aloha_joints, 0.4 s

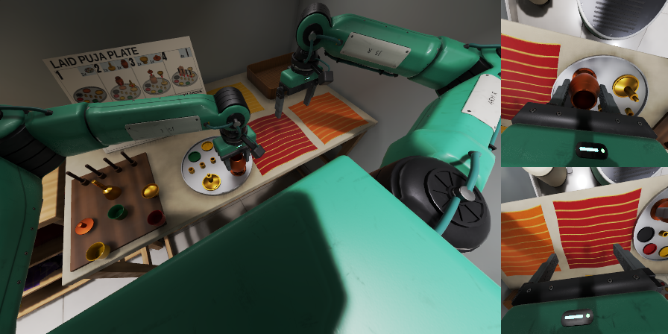R joints 102 80 -90 125 -82 98 -135, 430 -399 907, 0 0 -100, 0 100 0, 110. L joints 91 -4 -94 100 -90 85 -76, 397 -165 811, 0 0 -100, 1 100 0, 56. Torso joints 483. Base. Head -32 57. Camera 113 -40 1260, 46 -28 -84, -53 -85 0
[1.597, -0.078, -1.649, 1.751, -1.567, 1.485, -1.324, 0.51, 1.781, 1.405, -1.576, 2.178, -1.427, 1.715, -2.358, 1.00, 0.483, 0.000, 0.000, 0.000, -0.555, 0.996]

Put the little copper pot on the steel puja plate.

[1.590, -0.079, -1.657, 1.750, -1.575, 1.479, -1.323, 0.46, 1.781, 1.405, -1.576, 2.178, -1.427, 1.715, -2.358, 1.00, 0.483, 0.000, 0.000, 0.000, -0.555, 0.996]
